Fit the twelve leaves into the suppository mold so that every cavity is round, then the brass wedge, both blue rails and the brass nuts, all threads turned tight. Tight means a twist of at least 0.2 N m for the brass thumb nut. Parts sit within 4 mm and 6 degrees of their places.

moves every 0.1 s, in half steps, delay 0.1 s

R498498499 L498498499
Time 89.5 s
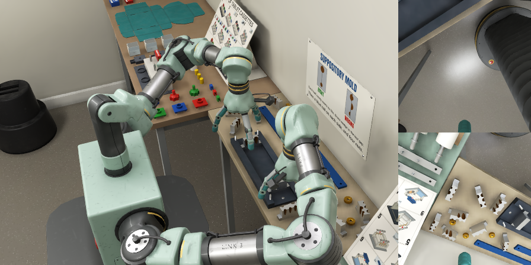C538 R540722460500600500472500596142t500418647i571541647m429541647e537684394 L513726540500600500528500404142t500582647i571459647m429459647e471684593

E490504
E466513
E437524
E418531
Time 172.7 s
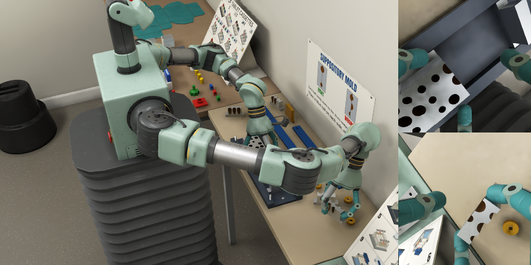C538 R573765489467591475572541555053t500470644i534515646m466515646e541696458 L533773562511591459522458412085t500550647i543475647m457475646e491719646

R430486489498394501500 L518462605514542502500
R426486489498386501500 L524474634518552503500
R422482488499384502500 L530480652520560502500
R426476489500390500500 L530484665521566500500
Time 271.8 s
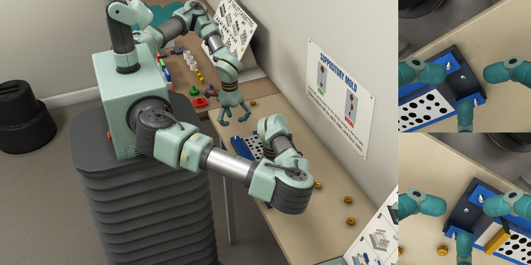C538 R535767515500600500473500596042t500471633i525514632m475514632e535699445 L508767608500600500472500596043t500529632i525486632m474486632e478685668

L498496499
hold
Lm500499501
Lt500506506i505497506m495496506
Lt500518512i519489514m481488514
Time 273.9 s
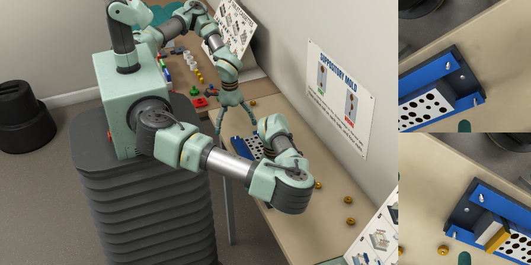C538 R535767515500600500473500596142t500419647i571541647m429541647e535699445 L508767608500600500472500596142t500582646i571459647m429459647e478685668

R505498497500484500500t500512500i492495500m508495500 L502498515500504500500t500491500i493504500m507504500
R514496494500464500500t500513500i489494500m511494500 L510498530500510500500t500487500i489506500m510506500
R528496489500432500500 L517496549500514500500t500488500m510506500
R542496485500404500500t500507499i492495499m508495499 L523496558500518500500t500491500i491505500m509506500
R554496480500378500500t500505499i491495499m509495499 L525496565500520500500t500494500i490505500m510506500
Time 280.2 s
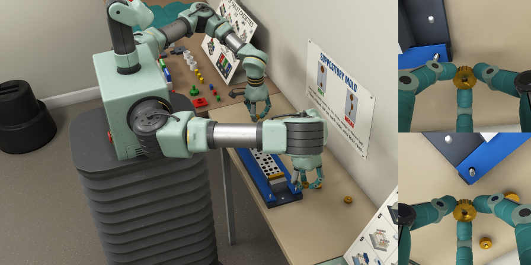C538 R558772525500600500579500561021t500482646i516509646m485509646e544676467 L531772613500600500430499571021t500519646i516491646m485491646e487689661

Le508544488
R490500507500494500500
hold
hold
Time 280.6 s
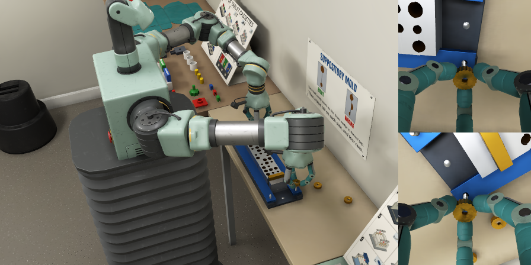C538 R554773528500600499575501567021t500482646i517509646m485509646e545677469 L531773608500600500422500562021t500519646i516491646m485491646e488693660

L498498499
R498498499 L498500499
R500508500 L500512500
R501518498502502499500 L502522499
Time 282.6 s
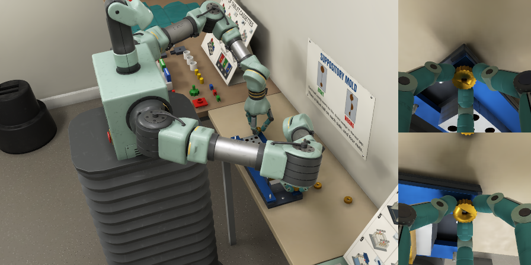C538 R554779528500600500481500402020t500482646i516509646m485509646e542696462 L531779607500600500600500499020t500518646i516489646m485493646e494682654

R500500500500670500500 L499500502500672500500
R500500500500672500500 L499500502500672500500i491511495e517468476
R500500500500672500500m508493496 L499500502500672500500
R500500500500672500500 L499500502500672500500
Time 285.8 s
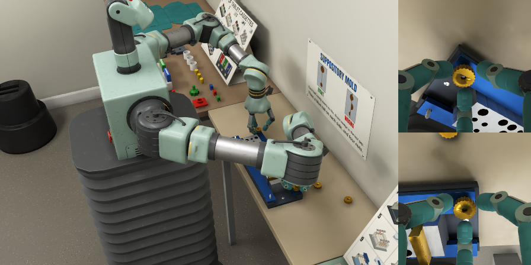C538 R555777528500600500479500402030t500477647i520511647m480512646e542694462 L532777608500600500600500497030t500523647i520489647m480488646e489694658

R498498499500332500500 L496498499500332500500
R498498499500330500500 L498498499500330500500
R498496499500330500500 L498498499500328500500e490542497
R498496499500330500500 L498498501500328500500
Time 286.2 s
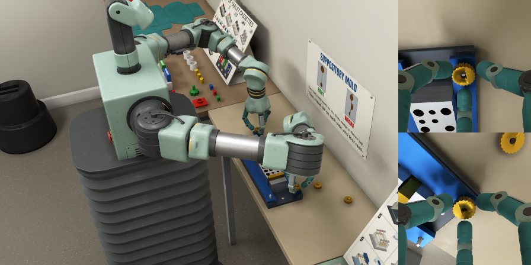C538 R554777528500600500562500422030t500477647i520511647m480512646e544690464 L532777607500600500566500575030t500523647i520489647m480488646e487700659

R498496499500330500500 L498498501500328500500
R498498499500328500500 L498498499500330500500
R498500499501328498500 L498500499500330500500
R498504499500330500500t500501500i499500500 L498504499500330500500t500499500i499500500
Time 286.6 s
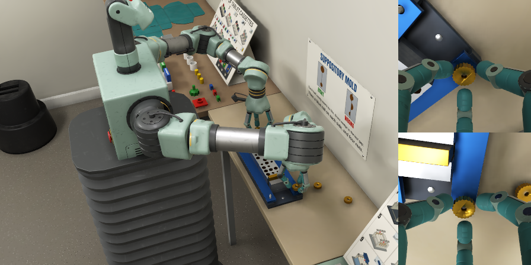C538 R554777528500600500600500499030t500477647i520511647m480512646e544684467 L532777608500600500483500599030t500523647i520489647m480488646e485707659

R499504498500360500500t500505500i495498500m503498500 L496506499500360500500t500495500i496502500m504502500
R499506498498408499500 L496506499500408500500
Rt500505500i496497500m504498500 Lt500495500i496503500
R498502499t500499500i500499500m504498501 Lt500500499i501500500m504502500
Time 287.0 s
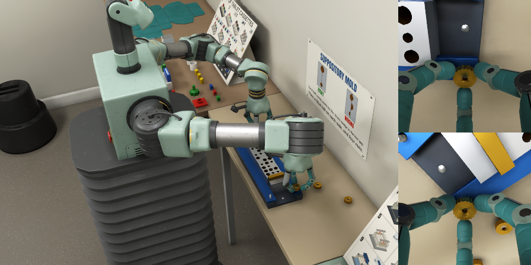C538 R554778528500600500576500565023t500480647i516510647m483510646e545680470 L531778608500600500423500563024t500520647i517490647m483490646e482715658

Rm504498500 Lt500501500i501500500
Rt500503498i497497498m501499499 Lm501501500
Rt500508497i492495496m504497497 L499500498t500495499i494503498m502502499
Rt500510497i490495496m506497497 Lt500491497i490505496m506504497
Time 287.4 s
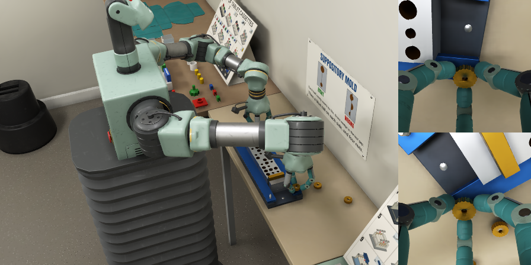C538 R555778528500600500574500567022t500480647i517510647m484509647e545680470 L532778608500600500421500562024t500521647i518490647m484491647e482715658

Rt500508497i491495496m506496497 Lt500492497i492504497m505503497
Lt500492497i492505497m506504497
R498498499502512501500t500507497i492493496 L498498499500510500500
R498498499502554501500i491493496m507496496 L498498499500554500500i492506496m507504496
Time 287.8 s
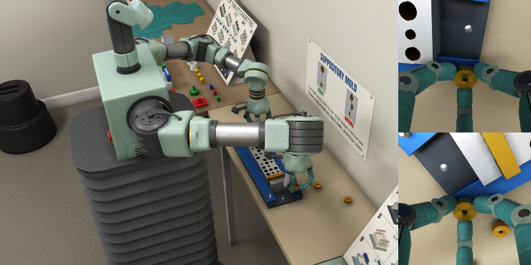C538 R554778528500600500575500566021t500481647i516510647m485509646e545680470 L532778608500600500422500562021t500519647i516491647m485491646e482715658

R498498499502602501500t500508497 L498498499500602500500t500491496i491506495m508505495
R498498499500642500500m507495496 L498498499501642498500t500490496i491508495m510505495
R498498499500660500500i490493495 L498498499501660498500
R498498499500668500500 L498498499501668498500i491509495m510504496
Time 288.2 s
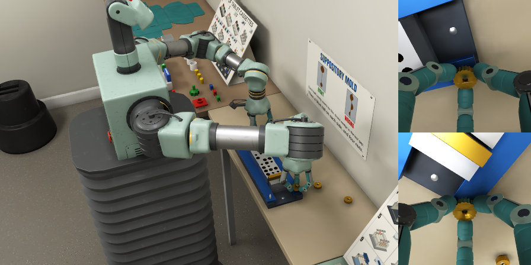C538 R554778528500600500597500523021t500481647i516510647m485509646e545682468 L531778607500600500461500592020t500519647i515490646m484492646e483712658

R498496499500670500500t500510496i489492494m509494496 L500498500500670500500
R498498499500672500500 L500498500500670500500
R498498499500672500500 L500498500500670500500e522448496
R500498500500672500500m509494495 L500498500500670500500
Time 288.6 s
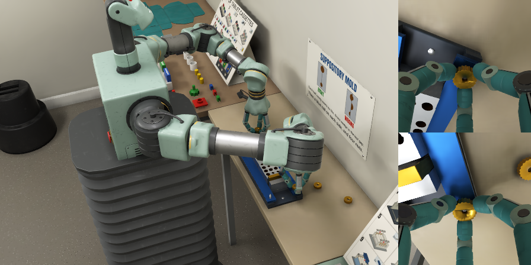C538 R554778528500600500579500439020t500482647i516510647m485509646e544688465 L531778607500600500546500589020t500519647i516490647m485491646e486705659

R500498500500672500500 L500498500500672500500
R500496500500672500500 L500498500500672500500
R500496500501672498500 L500498500500672500500
R500496500500672500500 L498498499500672500500i491511494m510504495
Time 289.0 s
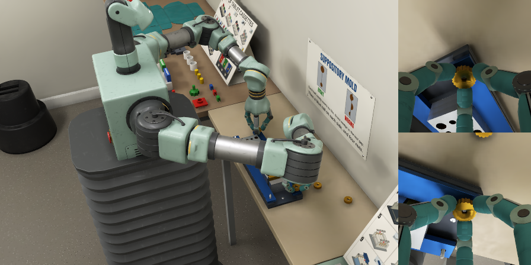C538 R554778528500600500501500400020t500482647i515510647m485509646e543694463 L531778607500600500598500519020t500518646i516490647m485491646e488697658

R500498500500670500500 L498498499501672498500
R500498500500670500500 L500498500501672498500
R500496500500670500500 L500498500500670500500
R498496499500672500500 L500496500500670500500
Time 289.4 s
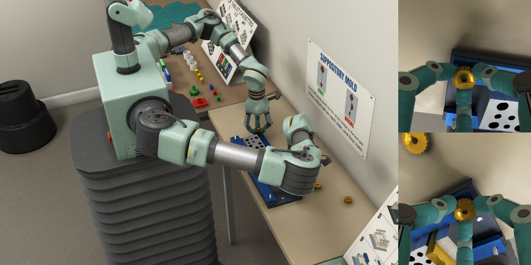C538 R554778528500600500416500445020t500482647i515510647m485509646e541702461 L531778608500600500568500427020t500518646i516490647m485490646e491689657

R498496499500672500500 L500496500500670500500
R498498499500672500500 L500496500500672500500
R498498499500672500500 L500498500500672500500
R498496499500672500500 L501496498500672500500
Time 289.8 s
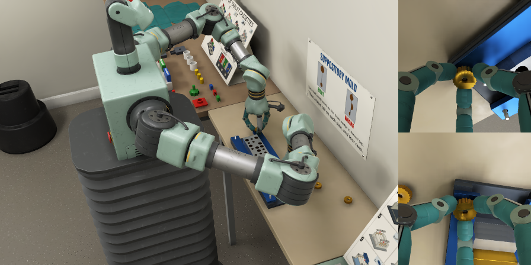C538 R554778528500600500405500531020t500482647i515510647m485509646e539709460 L531778608500600500486500401020t500518647i516491646m485491646e493684655

R498496499500672500500 L501496498500672500500
R498496499500672500500 L501496498500672500500
R498496499500672500500 L501496498500672500500
R498496499500670500500 L499496498500672500500
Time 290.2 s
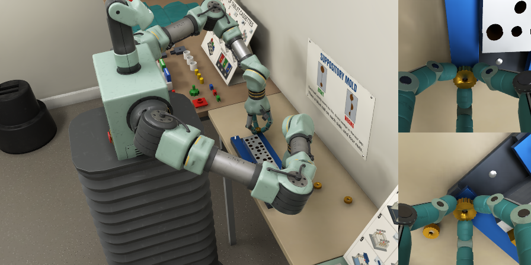C538 R554778528500600500455500589020t500482647i516510647m485509646e537715460 L531778608500600500420500440020t500519647i516491646m485491646e495680653

R498496499500660500500t500506497i492494496m506495496 L499496498500660500500t500493497i494507496m507503497
R498496499500616500500t500502499i498498499m502499499 L499496498500616500500t500498499i498502499m502501499
R498492499500558500500t500499500i501501500m499501500 L499494498500558500500t500501500i501499500m499499500
R498490499500476500500t500498500i501502500m498501500 L499490498500476500500t500502500i502499500m498499500e496518507
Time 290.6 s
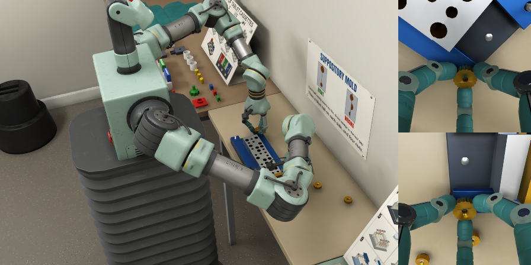C538 R555778528500600500533500595022t500480647i517510647m485510646e534723461 L532778608500600500401500515023t500520647i516490647m484491646e496675650

R496488499500408500500t500497500i502502500m496502500 L498488499500408500500t500503500i503499500m497498500
R496488499501362498500 L496490499500362500500i503499500
R498492499500340500500i502501500m498501500 L496492501500340500500
R498496499500332500500 L496496501500332500500
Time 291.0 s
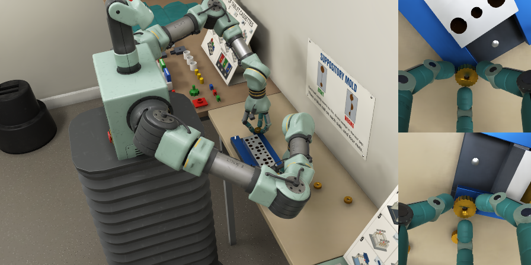C538 R554777528500600500488500599028t500478647i519512647m482511646e535719460 L532777607500600500404500471028t500523647i519489647m481489646e495678652

R498498499500330500500 L498496501500330500500i501499500
R498498499500330500500m499500501 L498498501500328500500m499499500
R498496499500330500500 L498498499501328498500
R498496499500330500500 L498498499501328498500
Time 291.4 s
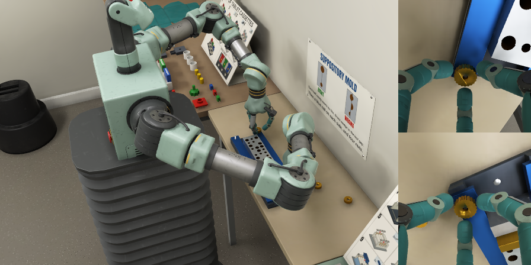C538 R554777528500600500416500554029t500477647i520512647m481511646e538711460 L532777608500600500462500407030t500523647i520489647m481489646e493683655

R498496499500328500500 L496498499500330500500
R496496499500328500500 L498496499500330500500
R496496499500328500500 L498498499500330500500
R496498499501330498500 L498498499500328500500
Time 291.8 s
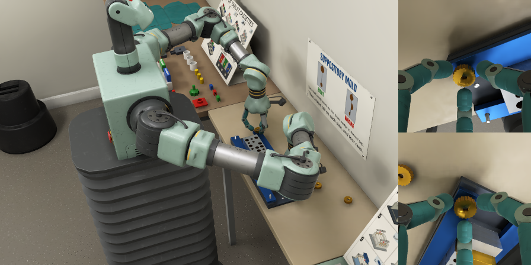C538 R554777528500600500406500467030t500477647i520512647m480511647e540704460 L532777607500600500549500413030t500523647i520488647m480488646e491689657

R498498499501330498500 L498498501501328498500
R498498499500334500500 L498498501501334498500e491532504
R498496499500338500500 L496498499500338500500
R498496499500338500500 L498498499500338500500
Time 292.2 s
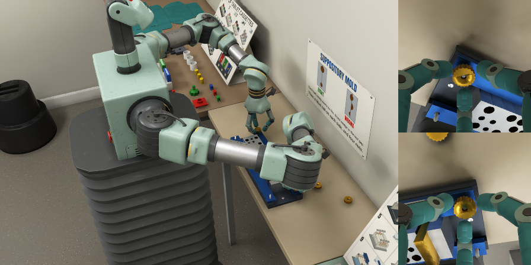C538 R554777528500600500466500406030t500477647i520512647m480511647e542697461 L532777608500600500598500482030t500523647i520488647m480488646e488695659

R498496499500336500500 L498498499500334500500
R498498499500332500500 L498498499500332500500
R498498499500330500500 L498496499500330500500
R498498499501328498500 L498496499500330500500
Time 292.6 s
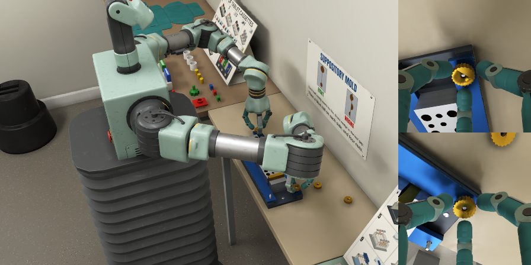C538 R554777528500600500549500413030t500477647i520512647m480511647e543691464 L532777608500600500577500563030t500523647i520488647m480488646e487701659

R498496499501328498500 L498498499500328500500
R499496498500330500500 L496498499500328500500
R499496498498330499500 L496498499500328500500
R498500499498330499500 L496502499500328500500
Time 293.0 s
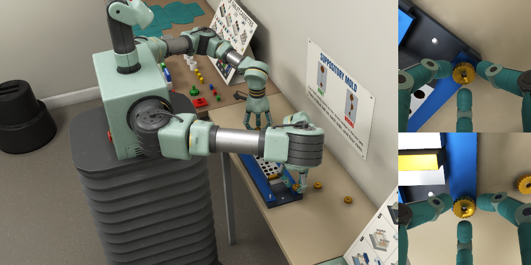C538 R554777528500600500599500484030t500477647i520512647m480511647e544685466 L532777608500600500499500600030t500523647i520488647m480488646e484708659

R498504499500334500500t500504500i496497500m503498500 L498504499500334500500t500495499i497502500m502501500
R498506499500374500500t500506500i495496500m505497500 L498506499500374500500t500494499i496502500m503502500
R498506499500422500500t500506500 L498506499500422500500t500494500i496502500
Rt500501499i494496499m505497499 Lt500501500i495503500m504502500
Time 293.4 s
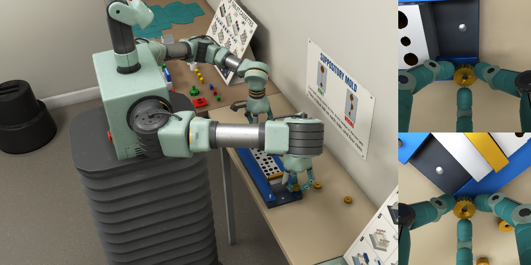C538 R554778528500600500581500559023t500480648i517510647m483510647e545680469 L532778608500600500427500568025t500520647i518490647m482489646e482716657

Rt500503498i497498498m502499499 Lt500501500i499500500
Rt500507497i493495496m506497497 Lm504502500
Rt500511496i490493494m510495495 Lt500496498i497502498m501501499
Rt500512495i488492494m512494494 Lt500492497i492505496m505503497
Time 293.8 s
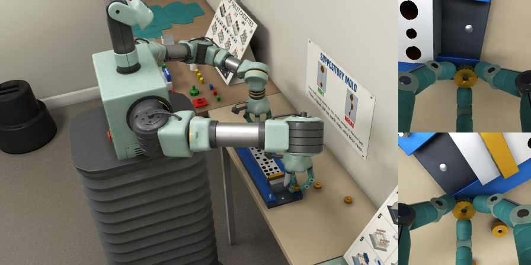C538 R554778528500600500574500567020t500481647i515510647m484508646e545680470 L532778608500600500421500561022t500520647i516491647m484491646e481717657

Lt500491497i491506496m506504497
R498498499500506500500t500511496 L498498499500506500500m506504497
R498498499500544500500i489491494 L498498499500546500500
R498498499500594500500 L498498499500594500500e515464506
R498500499500636500500 L498498499500636500500i493506496
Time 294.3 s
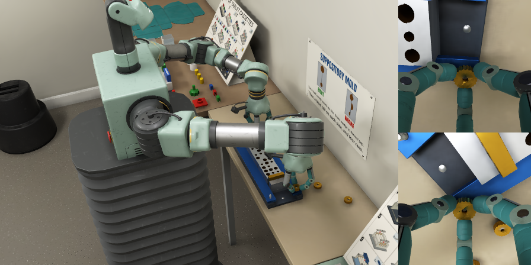C538 R554778528500600500581500559020t500482647i515509647m485509646e545680470 L532778607500600500427500569021t500519647i514490646m484492646e481717657

R498500499500658500500 L498498499501658498500i494507496m508503497
R498498499500666500500 L500498500501666498500
R498498499501670498500 L500498500500670500500t500492497i493509496m509503496
R498498499501670498500 L500498500500670500500t500491496i491509495m509504496
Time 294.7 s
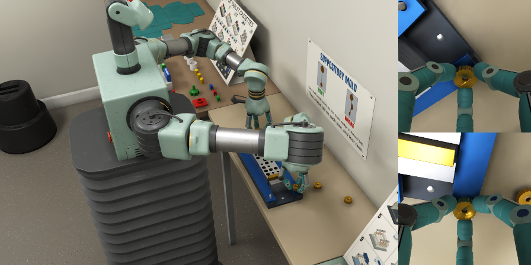C538 R554778528500600500596500473020t500482647i515509647m485509646e544686466 L531778607500600500510500600021t500519647i515490647m485491646e484708659

R498498499501672498500 L500498500500672500500t500490496i490509494m509505495
R498498499502672501500 L500498500500672500500i489509494
R500498500502672501500 L500496500500672500500t500491496
R500498500500672500500 L500496500500670500500i490510494
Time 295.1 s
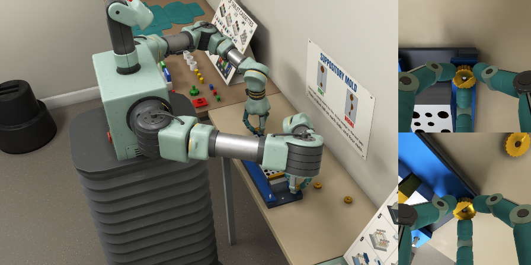C538 R554778528500600500539500408020t500482647i516509647m485509646e543692463 L531778607500600500584500554020t500518646i516490647m485491646e487701659

R500498500500672500500 L500496500500670500500
R500498500500672500500 L500498500500672500500
R500498500500672500500 L500496500501672498500
R500498500500670500500 L500496500500672500500
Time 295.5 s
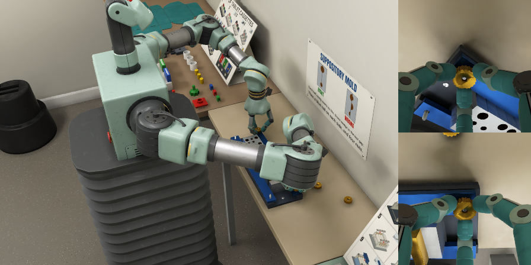C538 R554778528500600500452500412020t500482647i516509647m485509646e542699461 L531778608500600500595500468020t500518646i515490647m485491646e489694658

R500498500500670500500 L500496500500672500500
R500498500500672500500 L500496500500672500500
R499498498500672500500 L500496500500672500500
R499498498500672500500 L501496498498670499500i491511494m511504495
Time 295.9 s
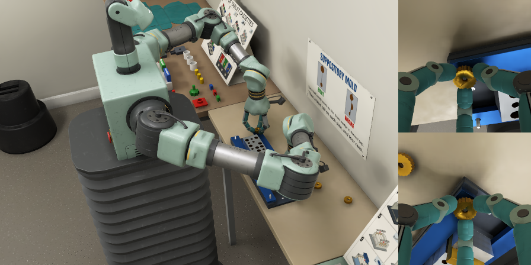C538 R554778528500600500404500472020t500482647i516510647m485510646e540704460 L531778608500600500545501411020t500518646i515490646m484491646e491690657

R499498498500672500500 L501496498500670500500
R498498499500672500500m510492494 L501496498500670500500
R498498499500672500500e489536503 L501496498500672500500e519460478
R498498499500670500500e484548506 L501496498500672500500
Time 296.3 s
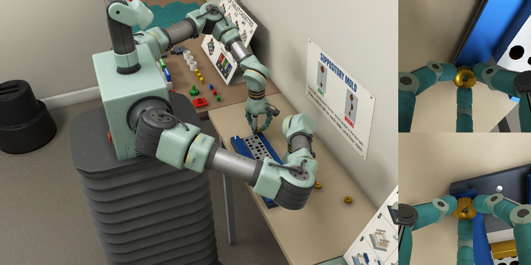C538 R554778528500600500418500558020t500482647i516510647m485510646e538711460 L531779608500600500459500409020t500519646i515491646m485491646e493684655

R498498499500670500500 L499496498500672500500
R498498499500672500500 L499496498500672500500
R498498499500666500500t500508496i490493495m508494496 L499496498500666500500t500493497i492508495m508503496
R498496499500626500500t500503499i496497499m503498499 L499494498500628500500t500497499i497503499m503501499
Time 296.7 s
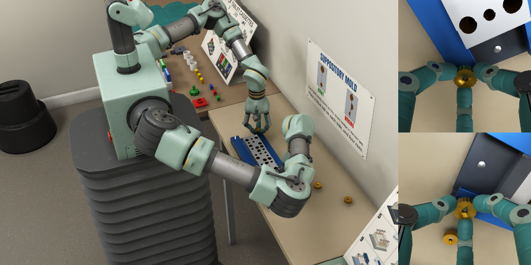C538 R554778528500600500494500600020t500482647i516509647m485509646e535718460 L531779608500600500403500476020t500519647i515491646m485491646e495678652

R498494499500572500500t500499500i500501500m499500500 L499494498500572500500t500501500i500499500m499500500
R498492499501490498500t500498500i502501500m498501500 L499490498500492500500t500502500i502499500m498499500
R498490499501420498500t500497500i502502500m497502500 L498488499500420500500t500503500i503499500m497498500e489530516
R496490499500368500500t500497499i503502499m496502499 L496488499500368500500
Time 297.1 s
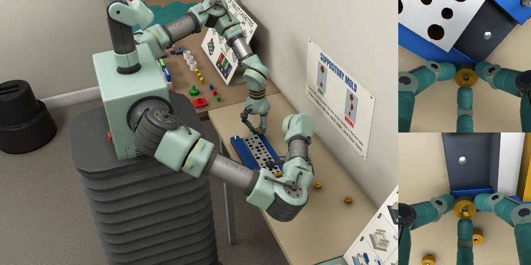C538 R555778528500600500527500596024t500479648i518510648m484510646e534722461 L532778607500600500401500510025t500522647i516490647m483491646e496676651

R498490499500344500500t500497500m497502500 L496492501500342500500i502499500m499499500
R496494499500334500500 L496496501500334500500i502499500m499499500
R498496499500332500500t500499500 L498498501500330500500
R498496499500330500500m499500500 L498498499500330500500m499499501
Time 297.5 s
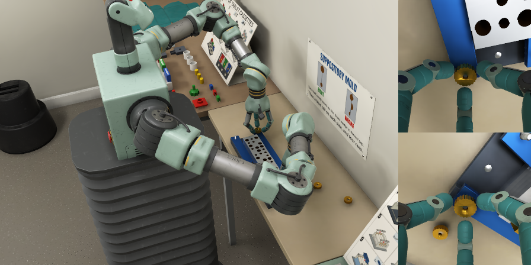C538 R554777528500600500451500587031t500477647i520512647m481512646e536715460 L532777607500600500423500436029t500523647i519489647m482489646e494681654

R498496499500330500500t500500499 L498498499500328500500
R498496499500328500500i500499500 L498498499501328498500
R498498499500328500500 L498498501501328498500m499500500
R498498499500328500500 L496498501501328498500
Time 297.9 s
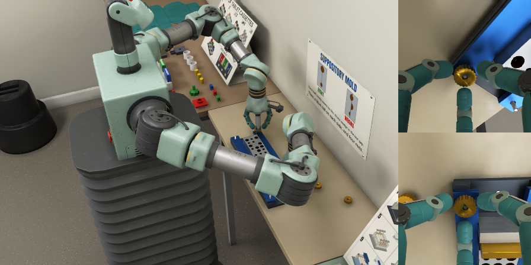C538 R554777528500600500401500516031t500477646i521512647m480512646e539708460 L532777607500600500502500400030t500523647i520489647m481488647e492687656

R496498499500330500500i499500500 L498498499500330500500
R496496499500334500500 L498498499500334500500
R496496499501338498500 L498498499500338500500e491536504
R498496499501338498500 L498496499500338500500
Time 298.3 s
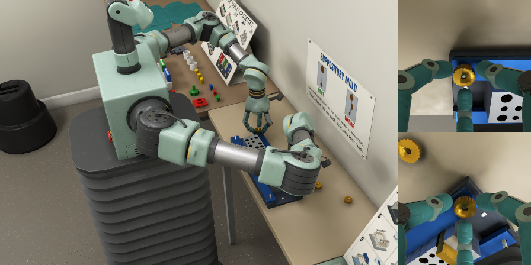C538 R554777528500600500425500434031t500476646i520511647m480512646e541701461 L532777608500600500579500438030t500523647i520489647m480489647e489693658

R498498499501336498500 L498496499500336500500
R498498499500332500500 L496498499500332500500
R498498499498330499500 L496498499500330500500
R498496499498330499500 L496498501500328500500
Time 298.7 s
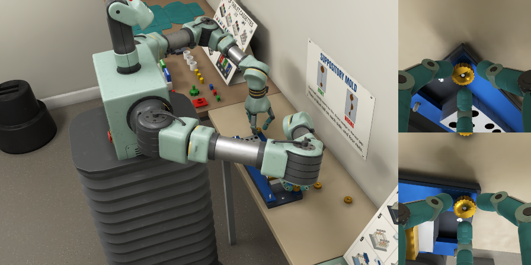C538 R554777528500600500513500401031t500476646i520512647m480512646e543693463 L532777607500600500595500530030t500523647i520489647m480489647e487700659

R498496499500330500500 L498498501500328500500
R498496499500330500500 L498498499500328500500
R498498499500328500500 L498498499500330500500
R499498498500328500500 L498498499500330500500
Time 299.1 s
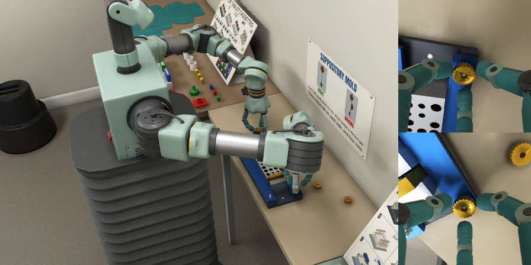C538 R554777528500600500579500439031t500476646i520512647m480512646e544688465 L532777608500600500546500589030t500523647i520489647m480489647e485706659

R499498498500328500500 L498498499500330500500
R498500499500330500500 L498500499500328500500
R498504499500330500500t500501500i498499500m501499500 L498504499500330500500t500497500i498501500m502501500e492548485
R498504499500364500500t500504500i495497500m503498500 L498506499500364500500t500494500i495503500m505502500
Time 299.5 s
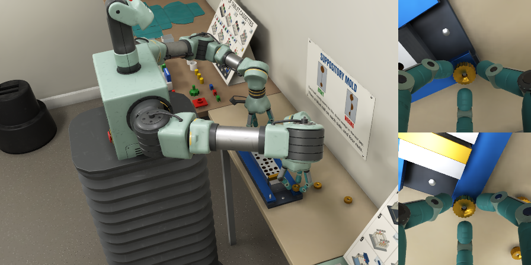C538 R554777528500600500594500534030t500477646i520511647m480512646e545681468 L532777608500600500450500586030t500523647i520489647m480489647e482715658

R498506499500412500500 L498506499500412500500
Rt500504500i495497500m503498500 Lt500494500i495503500m505503500
Rt500499500i499499499m504498500 Lt500499499i499500499m505503500
R499500498 L499500498m502502500
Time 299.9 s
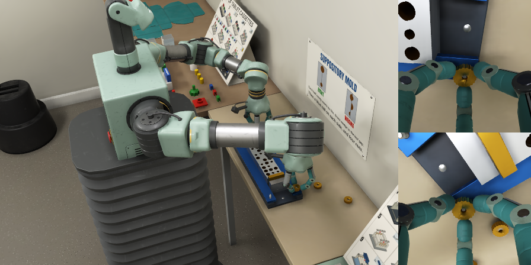C538 R554778528500600500575500566023t500480647i516510647m483510646e545680469 L532778608500600500422500562022t500519648i517490648m484491647e481718657

Rt500502500i498498499m501500500 Lt500494497i493504497m504503497
Rt500506498i493495497m504498497 Lt500490496i489506495m508505495
Rt500508497i490494496m507496496 Lt500487495i486508494m511506494
Li488508494
